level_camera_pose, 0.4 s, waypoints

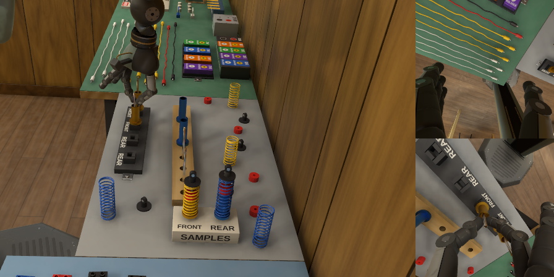R -138 529 960, -12 99 2, -85 -11 51, 2, tips 0 -11 144, 23 92 138, 0 9 146, -23 92 138. L -220 372 1343, 0 100 0, 37 0 -93, 126, tips 0 76 145, 23 -74 147, 0 -74 147, -23 -74 147. Base. Camera 1451, 5 55 83, 100 -8 0
R465632490488599502415489551002t500500500i500500500m500500500r500500500 L445593586500600500537500407126t500500500i500500500m500500500r500500500 B500500500

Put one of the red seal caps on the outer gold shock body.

R465623490488599502415489551027t500488500i500510492m500513500r500510492
